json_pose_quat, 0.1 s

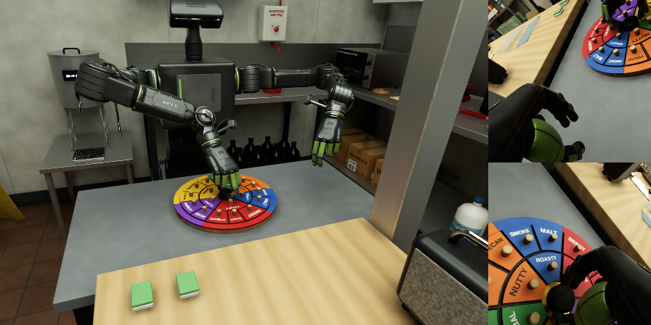R 455 -4 43, 1 -2 -100, 94 35 1, 39, tips 15 16 124, 24 70 126, 6 70 126, -10 40 64, -22 39 57. L 461 308 105, 4 -4 -100, -70 71 -5, 28, tips 15 -26 124, 23 -68 125, 6 -68 125, -10 -40 66, -21 -39 59. Base. Camera 1225 -246 522, -84 32 -43, 34 94 3
{"right": {"position": [0.455, -0.004, 0.043], "rotation": [0.011, 0.572, 0.820, -0.003], "gripper": 0.039, "thumb": [0.015, 0.016, 0.124], "index": [0.024, 0.070, 0.126], "middle": [0.006, 0.070, 0.126], "ring": [-0.010, 0.040, 0.064], "little": [-0.022, 0.039, 0.057]}, "left": {"position": [0.461, 0.308, 0.105], "rotation": [0.010, -0.377, 0.926, -0.025], "gripper": 0.028, "thumb": [0.015, -0.026, 0.124], "index": [0.023, -0.068, 0.125], "middle": [0.006, -0.068, 0.125], "ring": [-0.010, -0.040, 0.066], "little": [-0.021, -0.039, 0.059]}, "base": [0.000, 0.000, 0.000]}

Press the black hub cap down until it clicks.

{"right": {"position": [0.455, -0.004, 0.047], "gripper": 0.046, "thumb": [0.015, 0.014, 0.124], "index": [0.024, 0.075, 0.126], "middle": [0.006, 0.075, 0.126], "little": [-0.021, 0.039, 0.058]}, "left": {"middle": [0.006, -0.068, 0.126]}}
